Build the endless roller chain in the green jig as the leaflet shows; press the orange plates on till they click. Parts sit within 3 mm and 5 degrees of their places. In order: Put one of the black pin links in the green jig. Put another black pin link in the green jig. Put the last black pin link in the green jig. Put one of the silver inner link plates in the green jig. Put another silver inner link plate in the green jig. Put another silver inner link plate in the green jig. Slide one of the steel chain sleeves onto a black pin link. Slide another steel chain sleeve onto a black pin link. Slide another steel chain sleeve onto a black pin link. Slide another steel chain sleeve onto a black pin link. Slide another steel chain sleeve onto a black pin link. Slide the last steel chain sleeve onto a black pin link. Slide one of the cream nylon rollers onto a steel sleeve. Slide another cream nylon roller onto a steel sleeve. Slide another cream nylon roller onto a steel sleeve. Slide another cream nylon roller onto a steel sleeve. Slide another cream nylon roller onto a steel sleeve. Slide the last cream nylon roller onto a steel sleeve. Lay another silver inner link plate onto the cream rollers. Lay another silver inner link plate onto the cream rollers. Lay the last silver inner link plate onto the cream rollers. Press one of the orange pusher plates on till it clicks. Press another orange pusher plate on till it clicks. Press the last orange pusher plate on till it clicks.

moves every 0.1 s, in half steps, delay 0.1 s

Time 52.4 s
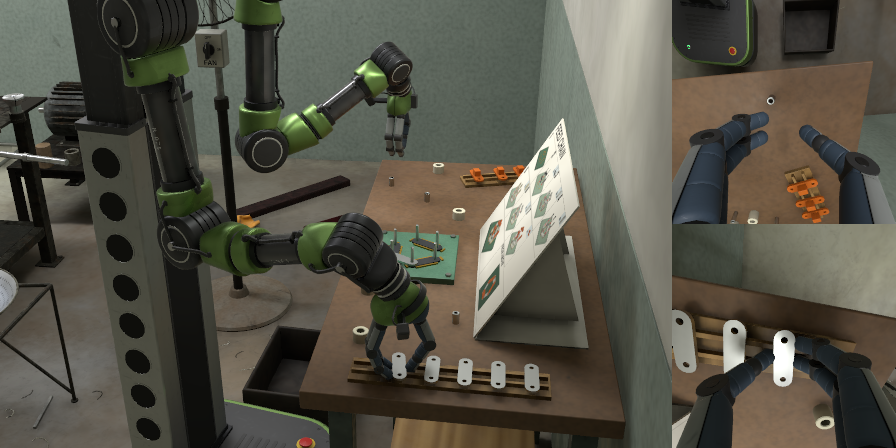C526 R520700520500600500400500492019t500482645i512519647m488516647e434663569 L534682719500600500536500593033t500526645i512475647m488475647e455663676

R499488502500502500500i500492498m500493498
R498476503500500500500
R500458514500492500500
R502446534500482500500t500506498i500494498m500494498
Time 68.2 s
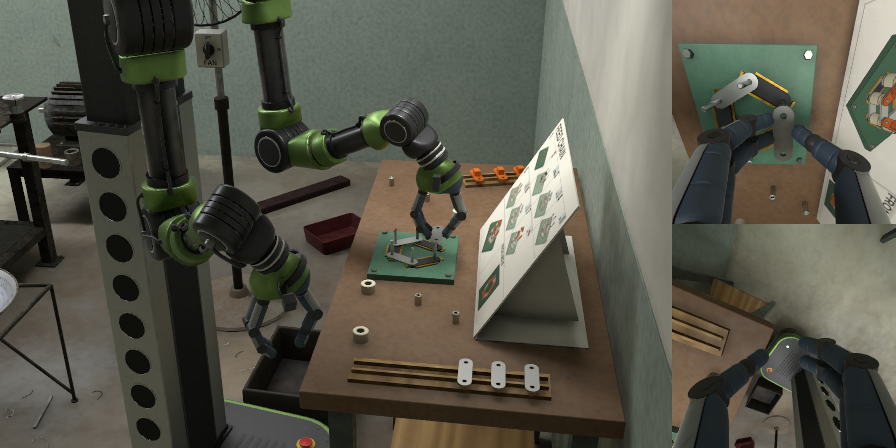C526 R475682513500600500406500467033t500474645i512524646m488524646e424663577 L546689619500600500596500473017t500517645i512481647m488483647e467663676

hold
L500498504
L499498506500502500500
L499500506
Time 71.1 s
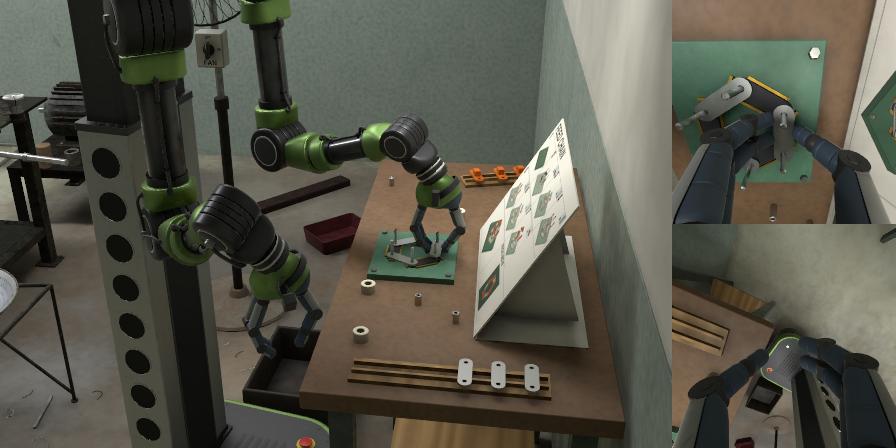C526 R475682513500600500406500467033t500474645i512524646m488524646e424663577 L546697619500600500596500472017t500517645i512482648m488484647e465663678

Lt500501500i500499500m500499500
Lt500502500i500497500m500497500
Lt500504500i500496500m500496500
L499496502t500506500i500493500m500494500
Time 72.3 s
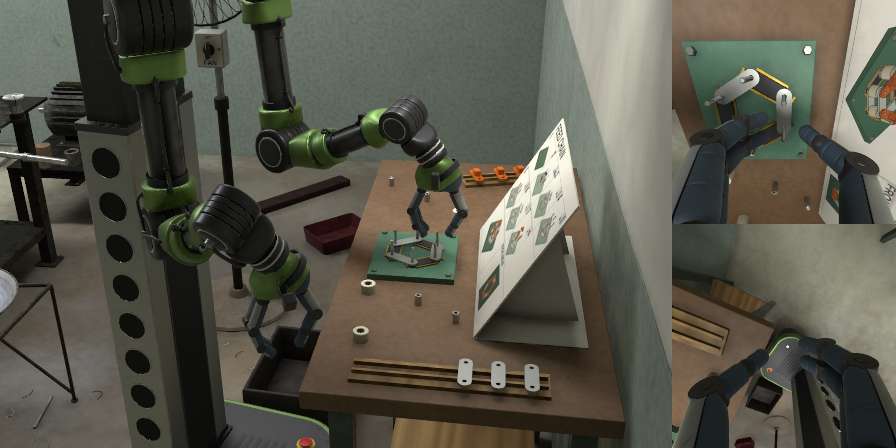C526 R475682513500600500406500467033t500474645i512524646m488524646e424663577 L545686615500600500596500472033t500525646i512475647m488475647e470663673

L470508387500494500500t500495500
L467514380500494500500t500495500i500505500m500505500
L466514384t500495500i500505500m500505500
L468512390500496500500t500499500i500501500m500501500
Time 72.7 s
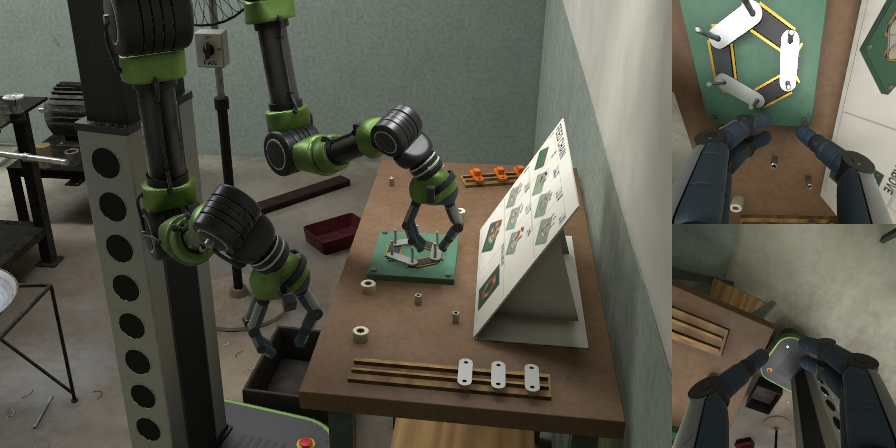C526 R475682513500600500406500467033t500474645i512524646m488524646e424663577 L540688595500600500597500476023t500520646i512480647m488480647e475661663

L473510408500496500500t500496499i500504499m500504499
L477508424t500498500i500503500m500503500
L484506447498498499500t500497499i500503499m500503499
L490504468498498499500t500494498i500504499m500504499
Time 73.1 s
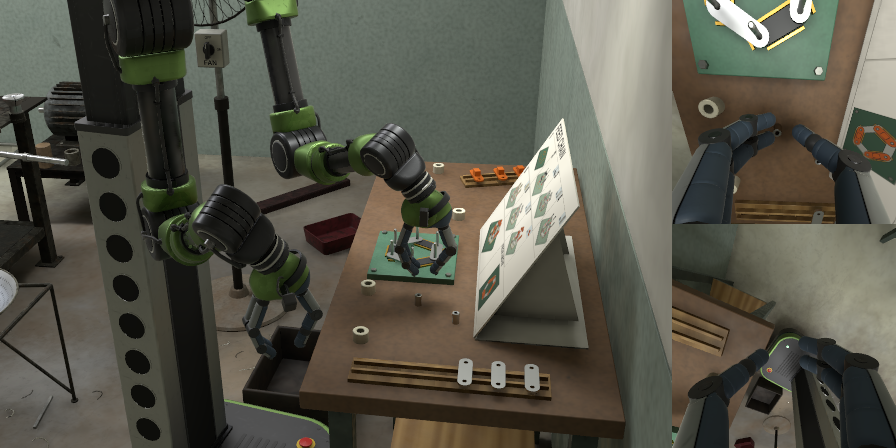C526 R475682512500600500406500467033t500474645i512524646m488524646e424663577 L536690579500600501597500478016t500517645i512484646m488484646e477659654

L493502484t500500501i500501500m500500501
Lt500501501m500499501
Lt500503501i500499501
hold
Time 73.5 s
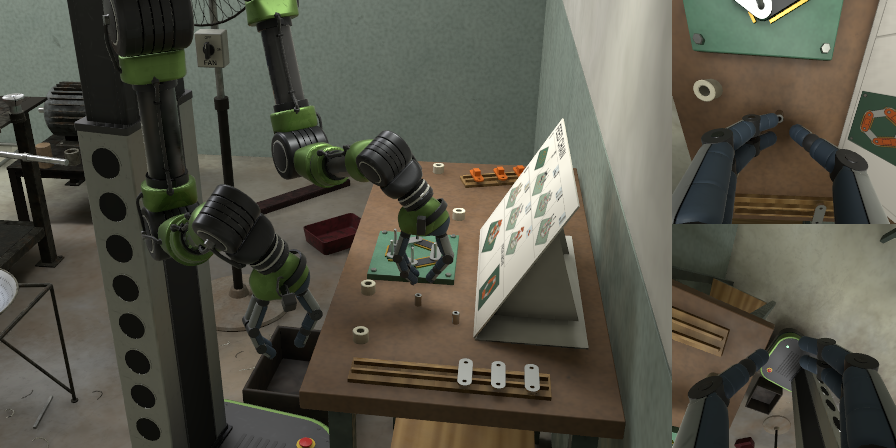C526 R475682513500600500406500467033t500474645i512524646m488524646e424663577 L535690576500600500598500478014t500516645i512485647m488485647e477658653

hold
L499506502
L497514501
L494532501499502502500
L494542501
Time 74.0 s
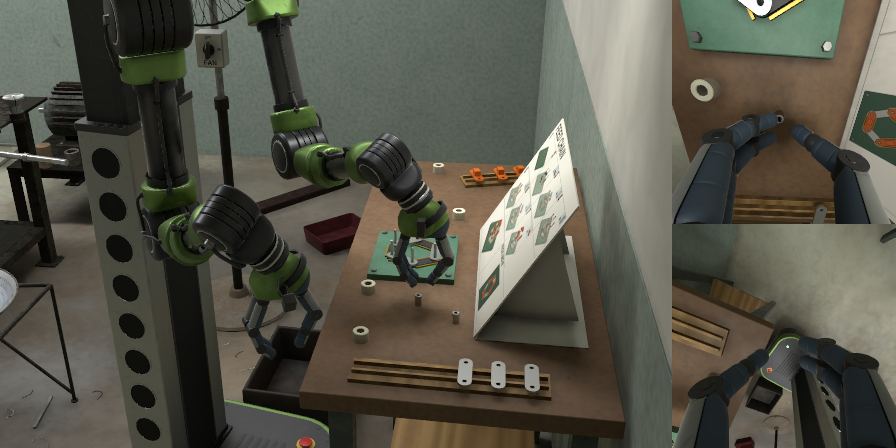C526 R475682513500600500406500467033t500474645i512524646m488524646e424663577 L535692576500600500598500478015t500517645i512484647m488484647e477659653

L494548501
L497542501
L497532501
L499520502t500496500i500505500m500505500
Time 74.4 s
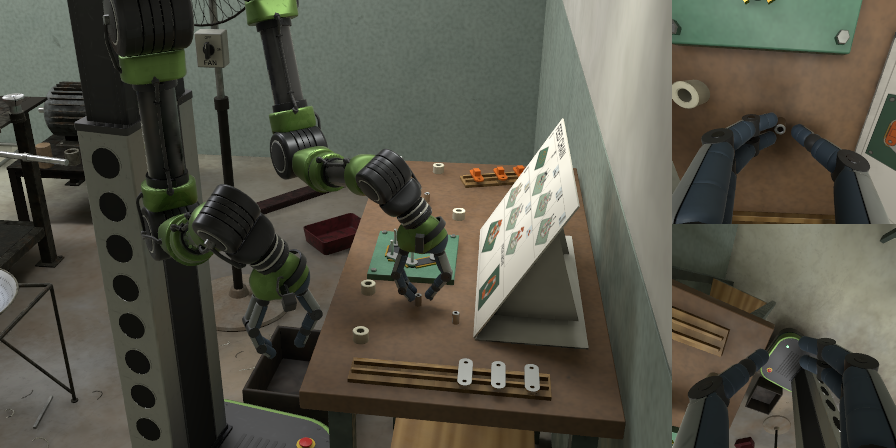C526 R475682513500600500406500467033t500474645i512524646m488524646e424663577 L534700576500600500597500477015t500517645i512484647m488484647e476659654

Lt500495500m500506500
Li500506500m500506500
L498500503t500495500i500506500m500506500
Lt500495500i500506500m500506500
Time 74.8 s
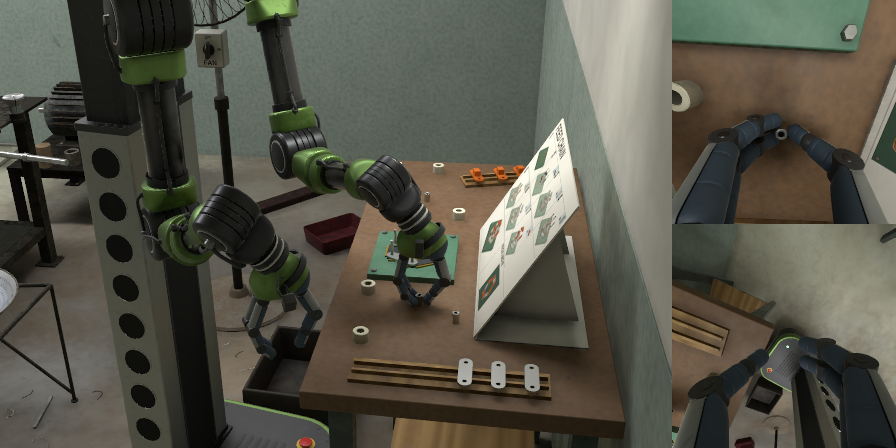C526 R475682513500600500406500467033t500474645i512524646m488524646e424663577 L534702576500600500597500477004t500512645i512490647m488490647e476659655

Lt500499500i500503499m500503499
L499498502500498500500t500497498i500503498m500503498
Lt500496498i500503498
Lt500494498i500504499m500503499
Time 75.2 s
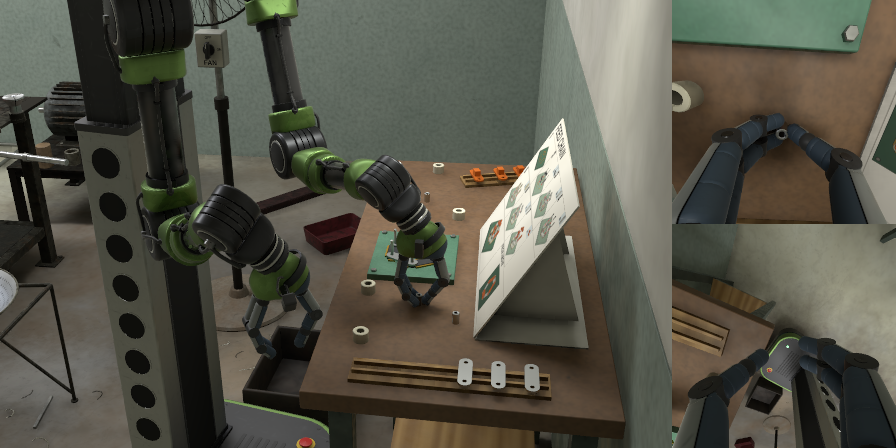C526 R475682513500600500406500467033t500474645i512524646m488524646e424663577 L534702576500600500598500478001t500511645i512491647m488493646e476659655

Li500505498
hold
L498488503
L500474504
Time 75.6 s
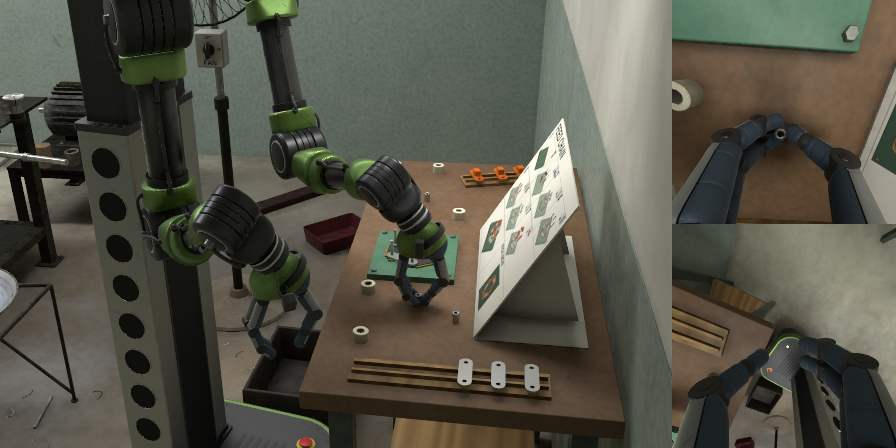C526 R475682513500600500406500467033t500474645i512524646m488524646e424663577 L534701576500600500598500478001t500510645i512491647m488493647e476659655

L498450515
L496436528t500497499m500502499
L492436558
L486448586
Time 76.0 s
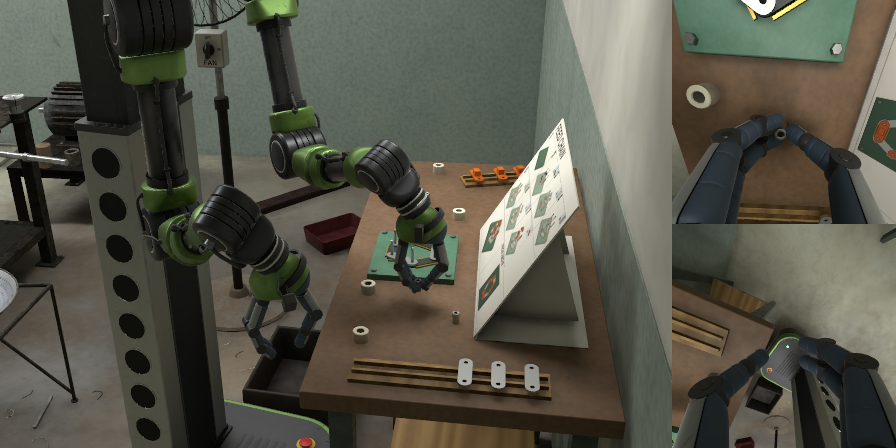C526 R475682512500600500406500467033t500474645i512524646m488524646e424663577 L533692579500600500598500478001t500510645i512491647m488493647e476660656

L484464613
L481474628t500496498
L481482635
L480484636
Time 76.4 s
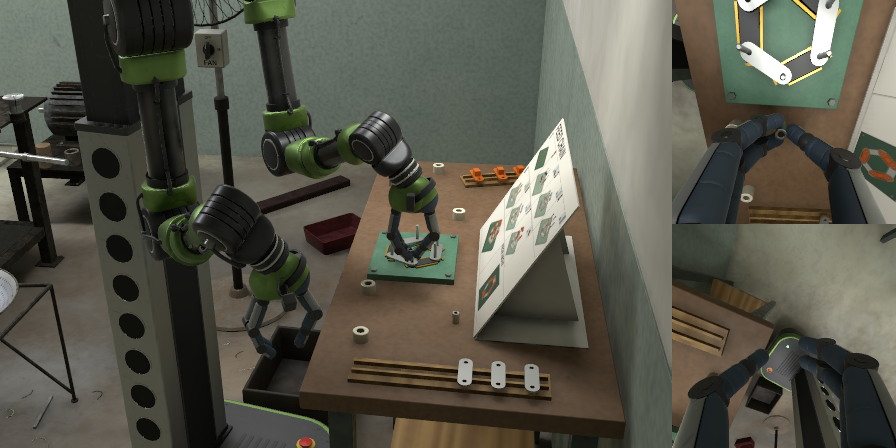C526 R475682513500600500406500467033t500474645i512524646m488524646e424663577 L531687600500600499598500478001t500510645i512491647m488493647e469663670

L481484632
L482486623
L485492604
L487500581
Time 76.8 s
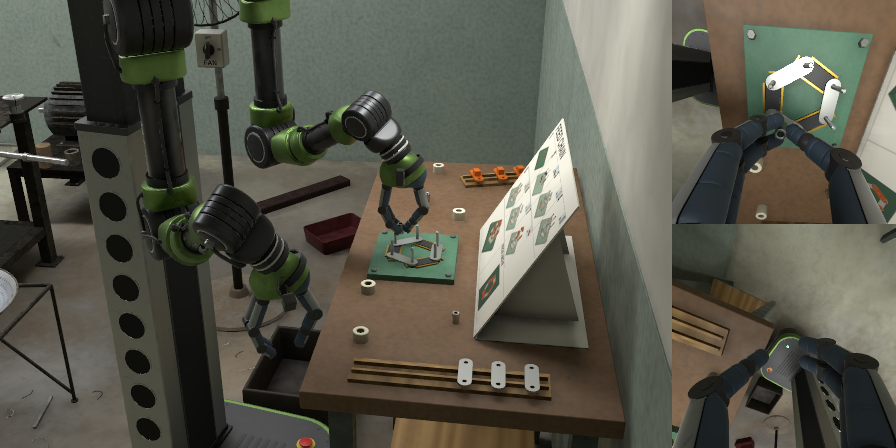C526 R475682513500600500406500467033t500474645i512524646m488524646e424663577 L528684621500600499598500478001t500510645i512491647m488493647e458663684

L490508553t500497499
L495514527
L498512511m500501500
hold
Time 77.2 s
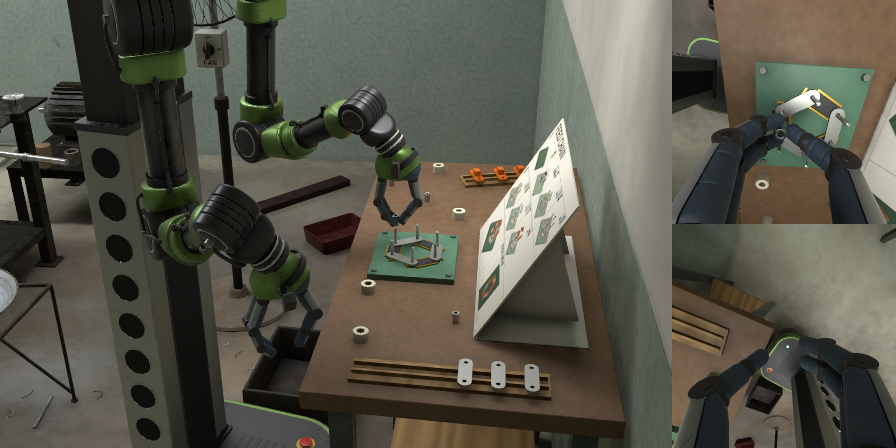C526 R475682513500600500406500467033t500474645i512524646m488524646e424663577 L527686628500600500598500478001t500510645i512492647m488493647e454663689

L499502502
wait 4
L497500501
hold
hold
hold
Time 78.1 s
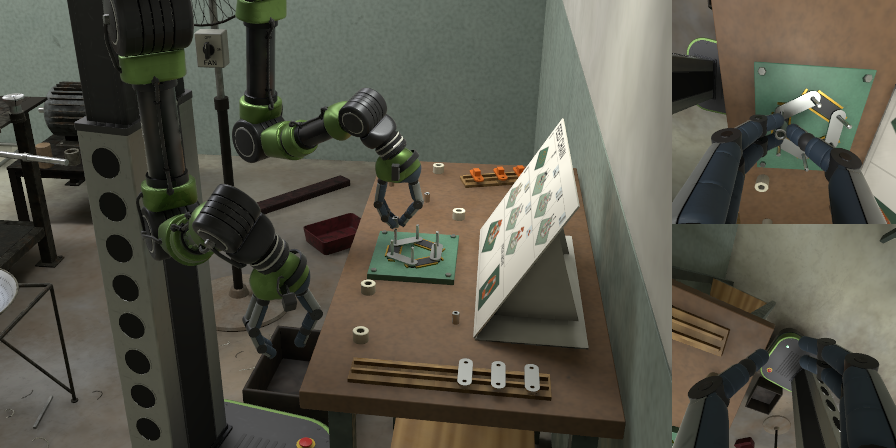C526 R475682513500600500406500467033t500474645i512524646m488524646e424663577 L527687628500600500598500478001t500510645i512491647m488493647e454663689

hold
L497498501
L496498500498502499500
L496500500
L496504500
L497508501
L499510502
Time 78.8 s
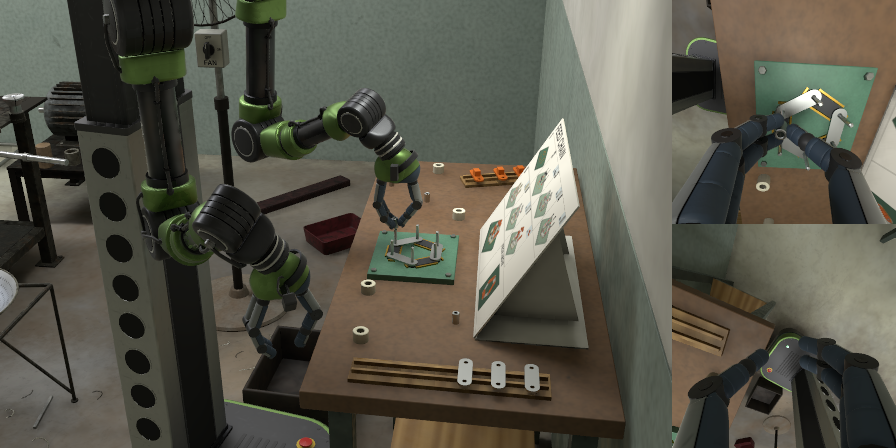C526 R475682513500600500406500467033t500474645i512524646m488524646e424663577 L526687627500600499597500477001t500510645i512491647m488493647e453662689

L499510502
L499512502
L497512501
L499512502
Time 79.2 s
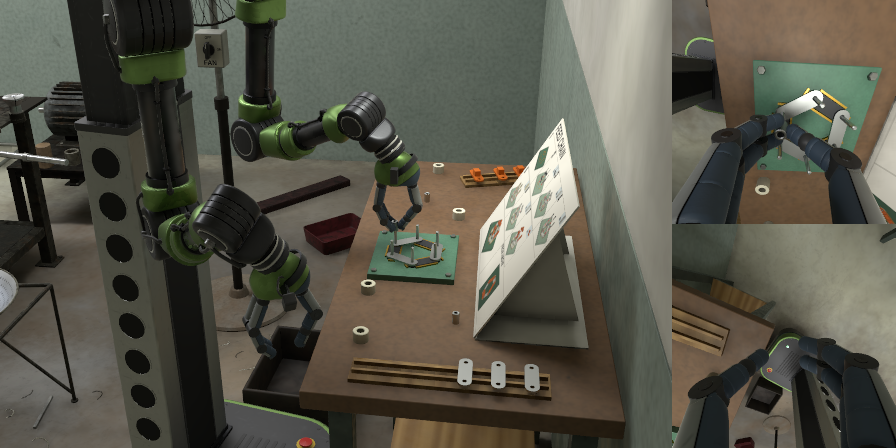C526 R475682513500600500406500467033t500474645i512524646m488524646e424663577 L526689627500600499597500477001t500510645i512492647m488493647e452662690

L499512502
L499512502
L497512501
L497510501
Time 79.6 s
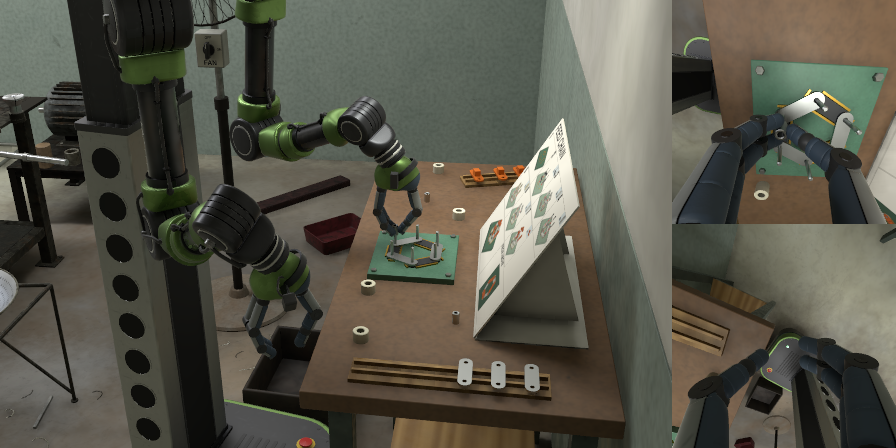C526 R475682513500600500406500467033t500474645i512524646m488524646e424663577 L526692627500600499597500477001t500510645i512492647m488493647e452662691

L497512501
L499512502
L499512502
L499512502
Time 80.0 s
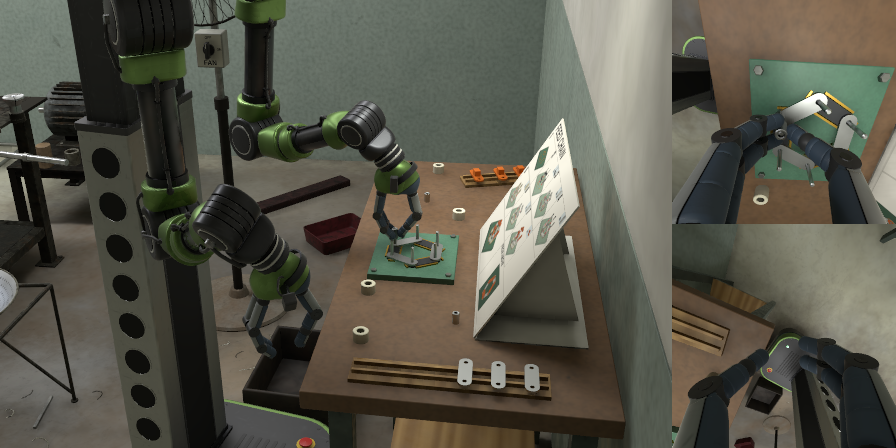C526 R475682513500600500406500467033t500474645i512524646m488524646e424663577 L526693627500600499597500477001t500510645i512492647m488493647e451662691

L497512501
L497512501
hold
hold
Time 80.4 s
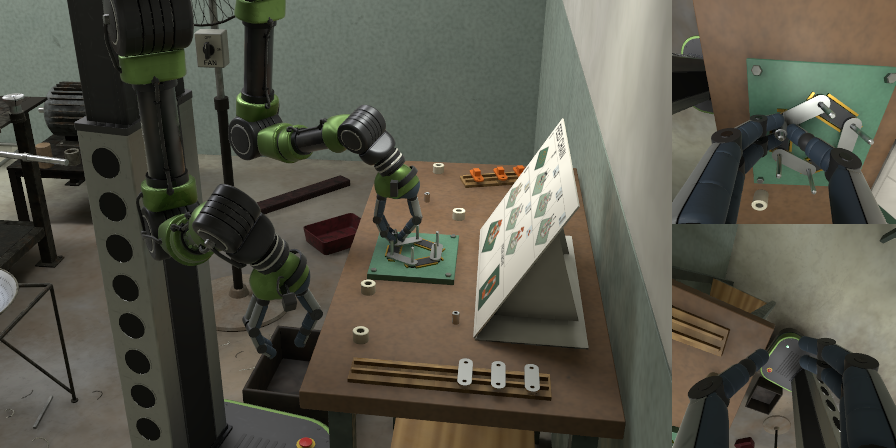C526 R475682513500600500406500467033t500474645i512524646m488524646e424663577 L526696627500600499597500477001t500510645i512492647m488493647e451662691

hold
hold
L499498502t500498499i500502499
Lt500499500i500501500m500499500
Lt500502500i500498500m500498500
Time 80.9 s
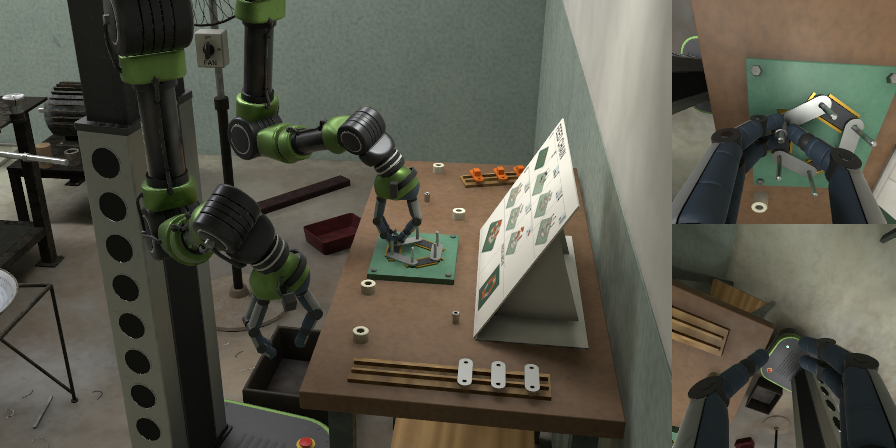C526 R475682513500600500406500467033t500474645i512524646m488524646e424663577 L526696627500600499597500477001t500511645i512491647m488493647e451662692

Lt500503500i500497500m500497500
Lt500504500i500496500m500496500
Lt500505500i500494500m500491500
Lt500503500i500494500
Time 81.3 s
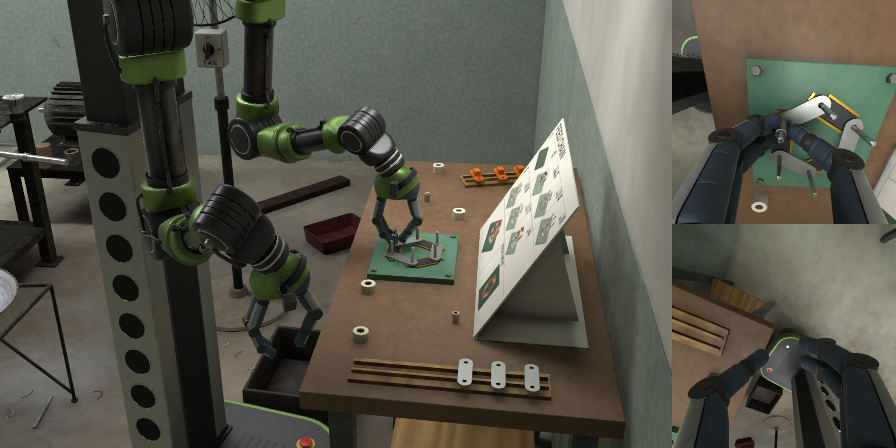C526 R475682513500600500406500467033t500474645i512524646m488524646e424663577 L526696627500600499597500477008t500514645i512488647m488490647e451662692

L499496502i500497500m500495500
L499486502m500499500
L499472502
L499454506500498500500
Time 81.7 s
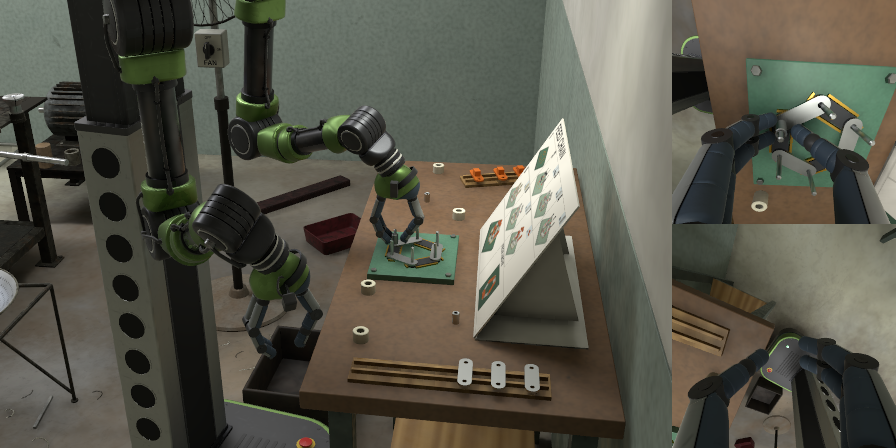C526 R475682513500600500406500467033t500474645i512524646m488524646e424663577 L526695627500600499597500478015t500516645i512484647m488484647e451662691

L503444514500494500500
L512450541500484500500
L524466571500470500500
L535486602501456498500
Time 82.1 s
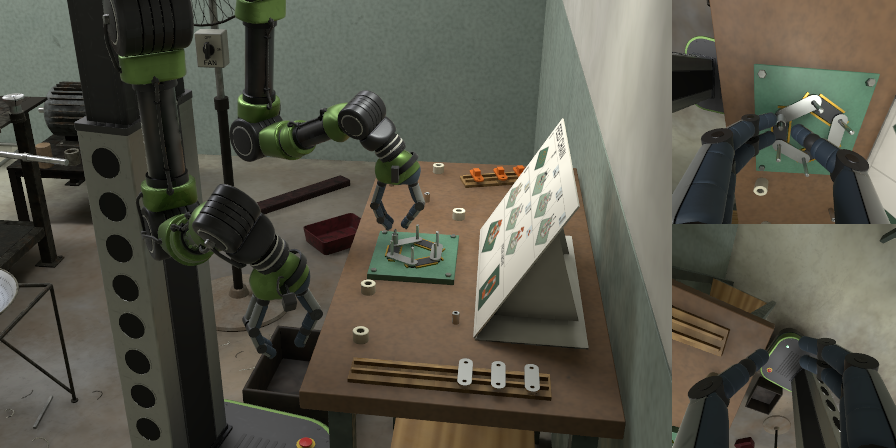C526 R475682513500600500406500467033t500474645i512524646m488524646e424663577 L527687630500600499598500481015t500516645i512484647m488484647e452662690

L540500620503446499500
L542508628503440499500
L542512633502438501500
L544512634500436500500
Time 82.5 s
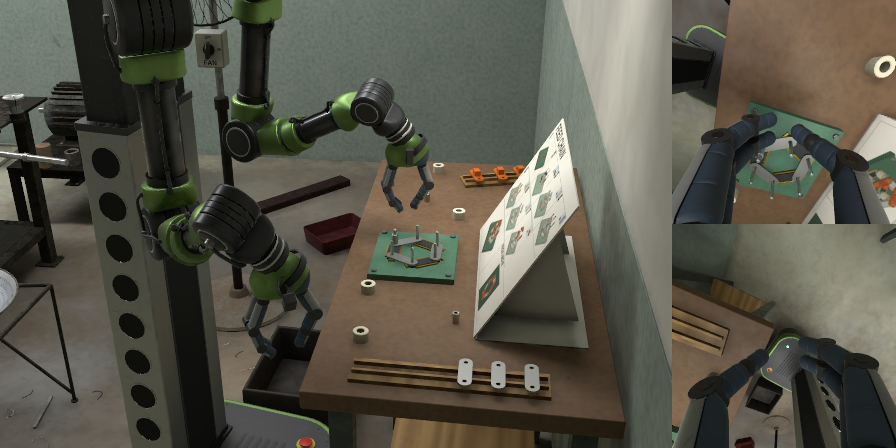C526 R475682513500600500406500467033t500474645i512524646m488524646e424663577 L534686648500600500600500509015t500516645i512484647m488484647e448662689

L545512632501436498500
L546512630503438499500
L543512624503442499500
L538510609503452499500
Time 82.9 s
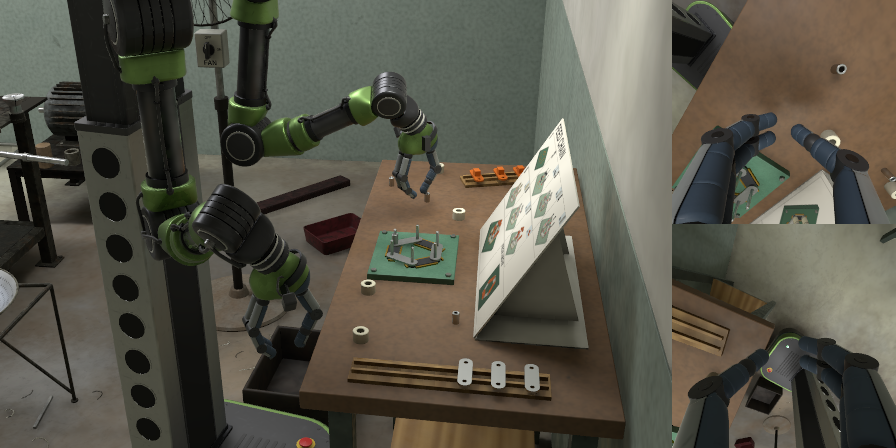C526 R475682513500600500406500467033t500474645i512524646m488524646e424663577 L543688673500600499587500549015t500516645i512484647m488484647e449662682

L531508590503462499500
L522506566503474499500
L513504543503484499500
L505500522501492498500
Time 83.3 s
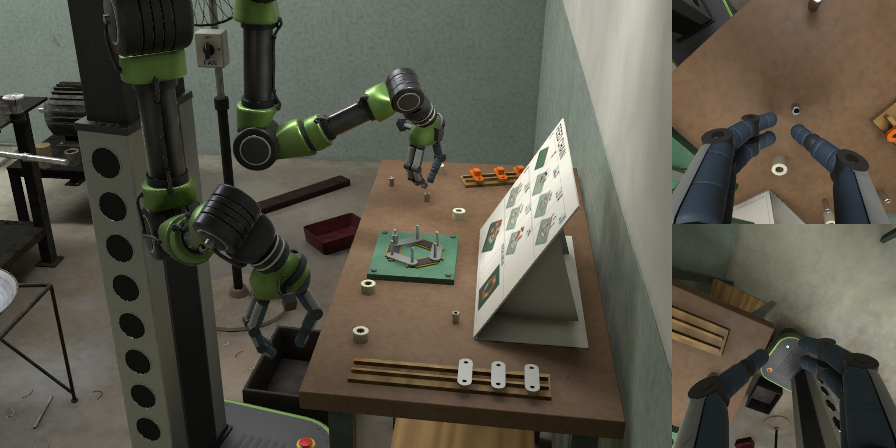C526 R475682513500600500406500467033t500474645i512524646m488524646e424663577 L548690687500600500575500566015t500516645i512484647m488484647e453663680

hold
L499500502500498500500
L499500502
hold
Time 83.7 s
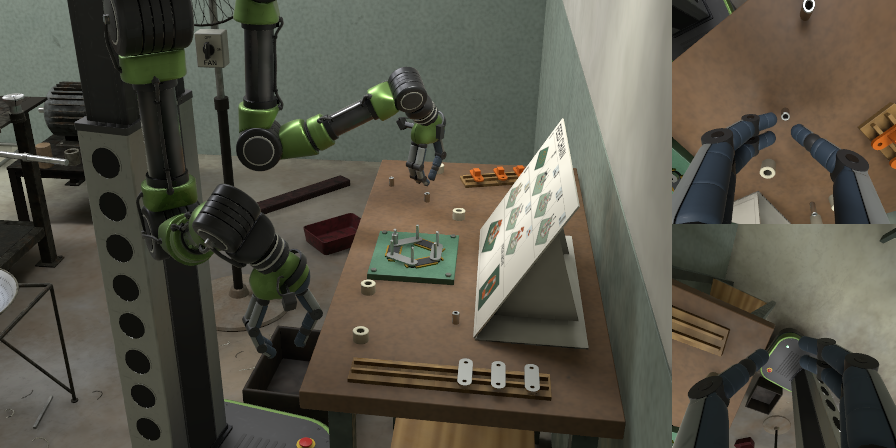C526 R475682513500600500406500467033t500474645i512524646m488524646e424663577 L548690690500600500573500569015t500516645i512484647m488484647e454663679

L499500502
L499506502
L501516503500502500500
L501532506
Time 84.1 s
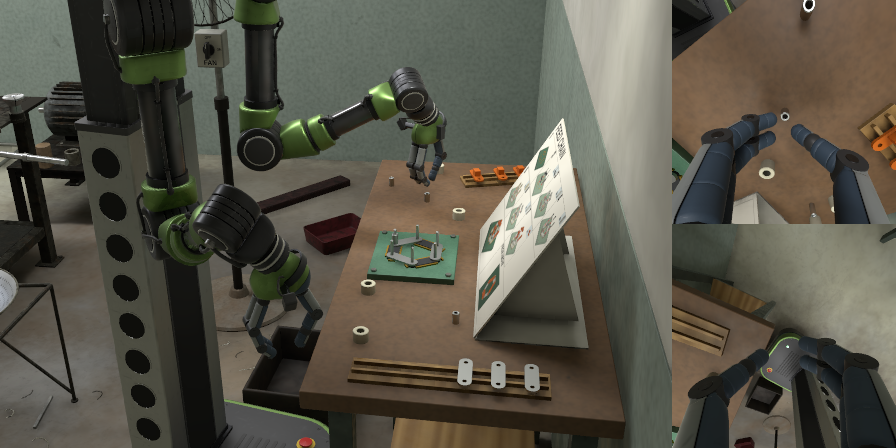C526 R475682513500600500406500467033t500474645i512524646m488524646e424663577 L549691690500600500572500569015t500516645i512484647m488484647e454663679

L503544507
L501548506500502500500
L500542504
L499532502
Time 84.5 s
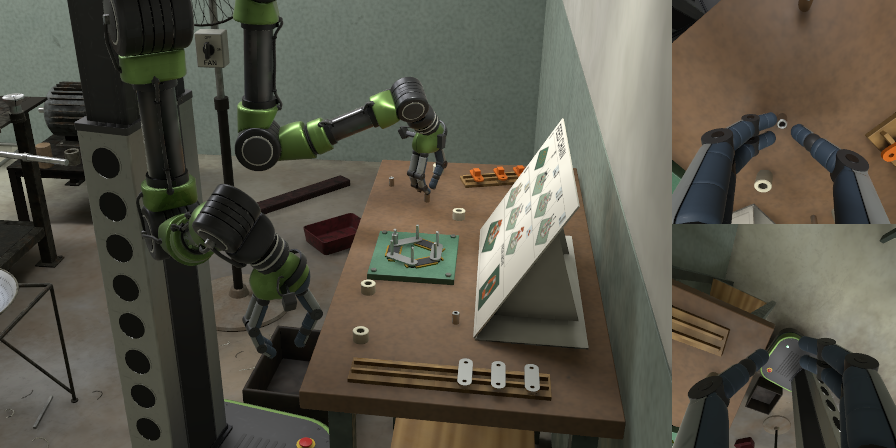C526 R475682513500600500406500467033t500474645i512524646m488524646e424663577 L549698691500600500573500568015t500516645i512484647m488484647e453663679

L499520502t500496500i500505500m500505500
L499510502t500495500i500506500m500506500
Lt500495500i500506500m500506500
L497500501500498500500t500495500i500506500m500506500
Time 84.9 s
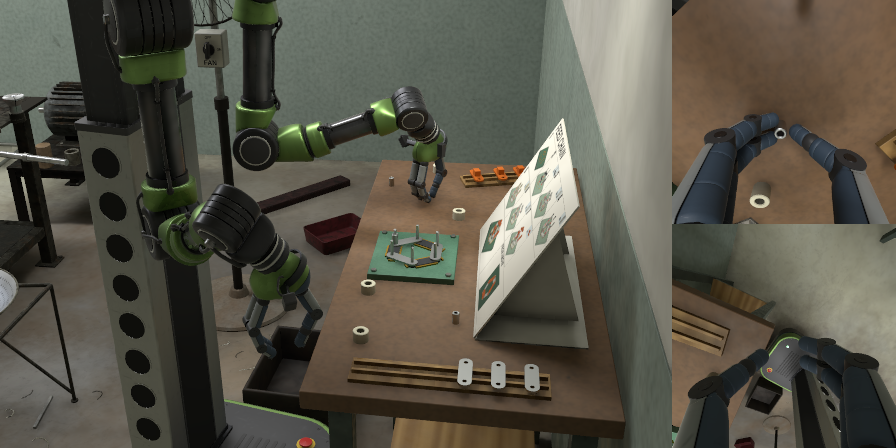C526 R475682513500600500406500467033t500474645i512524646m488524646e424663577 L549701691500600500574500568007t500513646i512488647m488488647e452663679

Lt500495500i500506500m500506500
Lt500499499i500502499m500502499
Lt500496498i500503498m500503498
Li500504498m500503498
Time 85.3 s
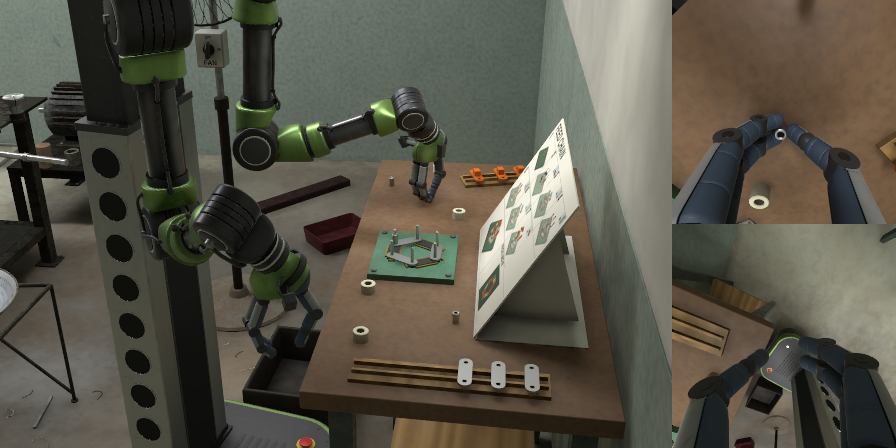C526 R475682513500600500406500467033t500474645i512524646m488524646e424663577 L549701691500600500573500568002t500511646i512491647m488491647e452663679

Lt500495498m500504498
hold
hold
L497488501
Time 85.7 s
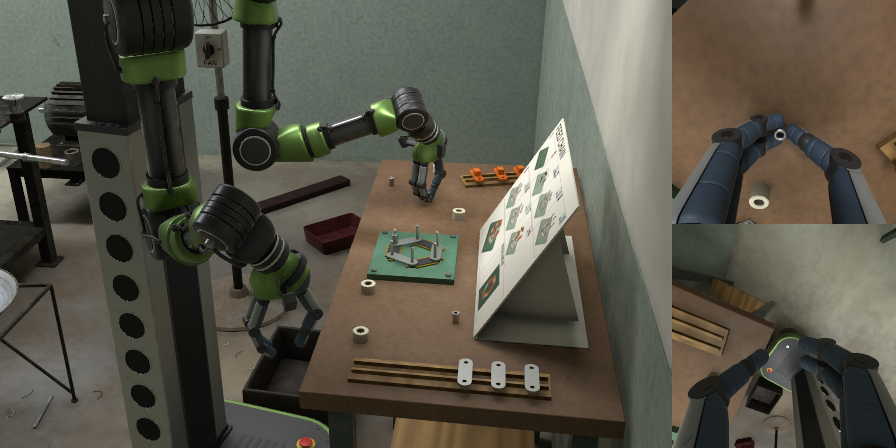C526 R475682513500600500406500467033t500474645i512524646m488524646e424663577 L549702691500600500573500568001t500510645i512492647m488492646e452663679

L498474499
L497450489
L498436473
L497438441500502500500
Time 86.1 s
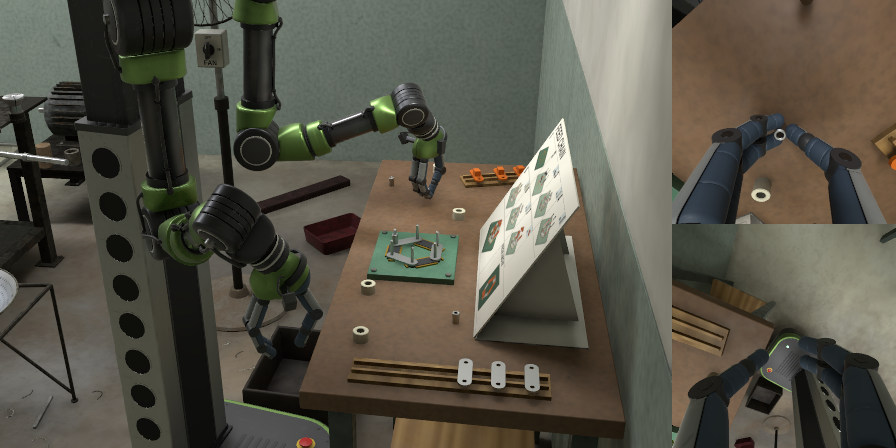C526 R475682513500600500406500467033t500474645i512524646m488524646e424663577 L549697690500600500573500568001t500510645i512492647m488492646e454663680

L498450413
L496468386500504500500
L495478372498504499500
L496484363498504499500
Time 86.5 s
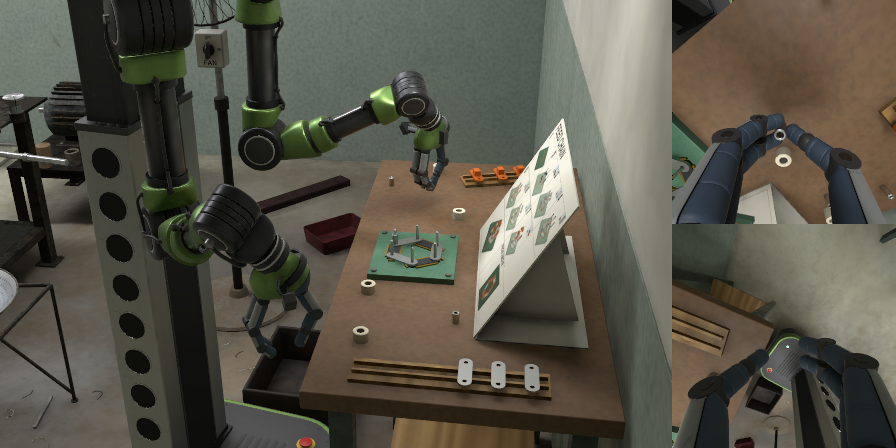C526 R475682513500600500406500467033t500474645i512524646m488524646e424663577 L549688675500600501574499567001t500510645i512492647m488492646e458663681

L495484362497504501500
L495486362499504502500
L496486363499504502500
L497488366
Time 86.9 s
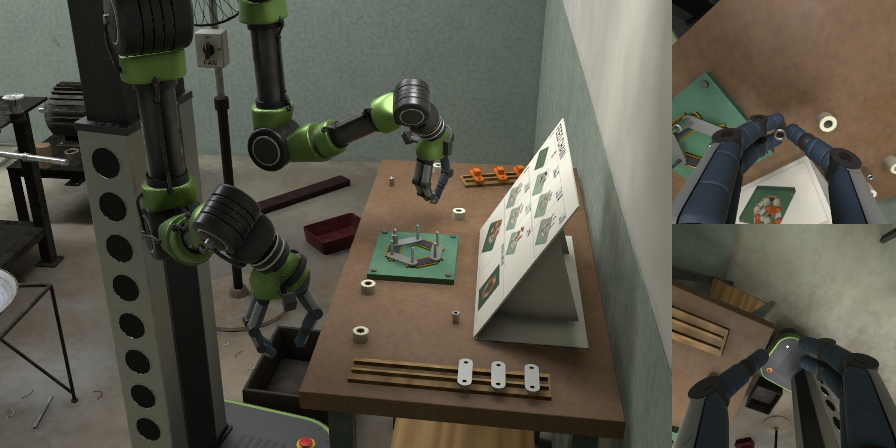C526 R475682513500600500406500467033t500474645i512524646m488524646e424663577 L548686651500600501576499565001t500510645i512492647m488492646e467663677

L497488373497504501500
L495494391
L497500415
L497508448
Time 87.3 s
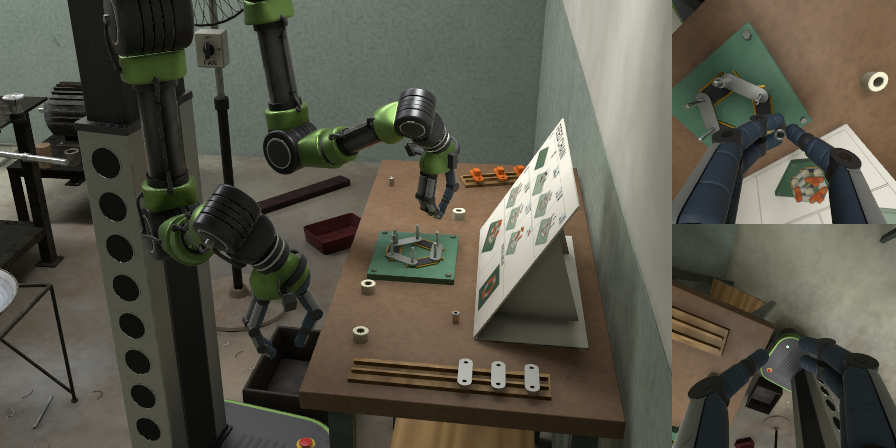C526 R475682513500600500406500467033t500474645i512524646m488524646e424663577 L548685630500600500577500564001t500510645i512492647m488492646e474662669

L497514475
L498512492
hold
hold
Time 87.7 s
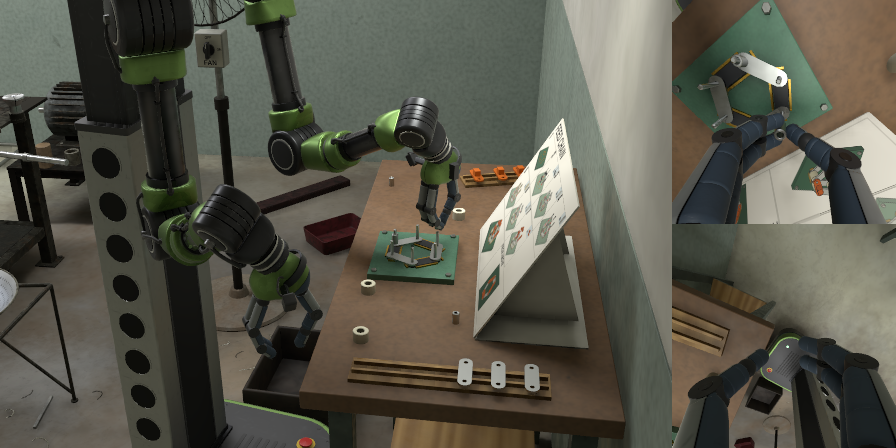C526 R475682513500600500406500467033t500474645i512524646m488524646e424663577 L548687624500600500577500564001t500510645i512492647m488492646e475662668

hold
hold
L501502503501502498500
L501504503
L501506503
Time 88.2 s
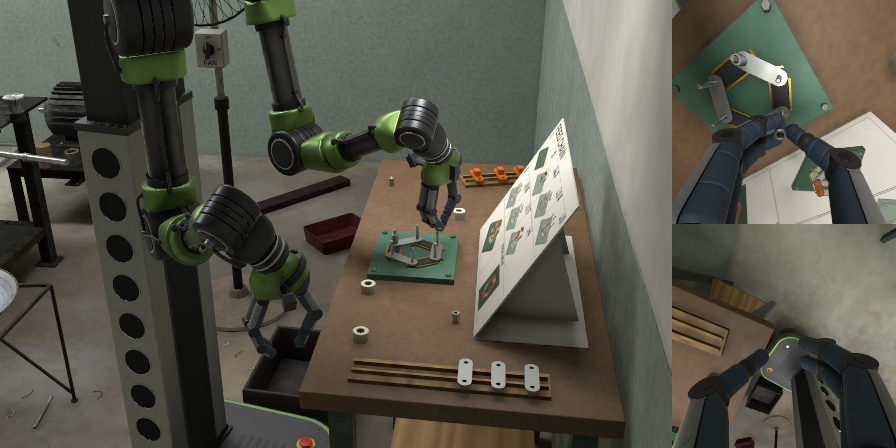C526 R475682513500600500406500467033t500474645i512524646m488524646e424663577 L548687624500600500577500563001t500510645i512492647m488492646e475662668

L498508503
L498510503
L498512503
L499512502
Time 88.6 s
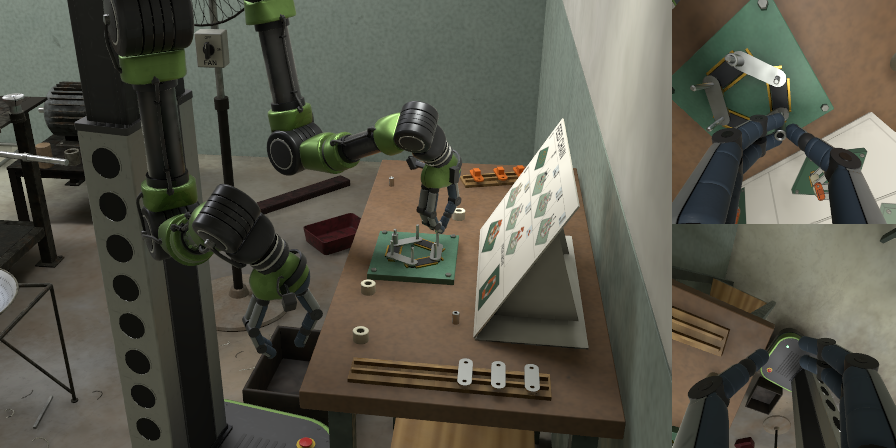C526 R475682513500600500406500467033t500474645i512524646m488524646e424663577 L548689624500600500577499563001t500510645i512492647m488492646e475662668

L499512502
L499512502
L499512502
L499512502
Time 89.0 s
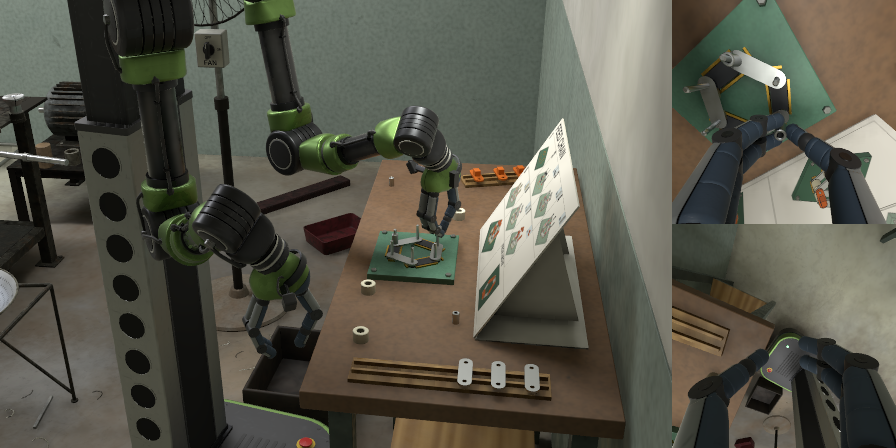C526 R475682513500600500406500467033t500474645i512524646m488524646e424663577 L548691624500600500578499563001t500510645i512492647m488492646e474662669

L499512502
L499512502
L499512502
L499512502
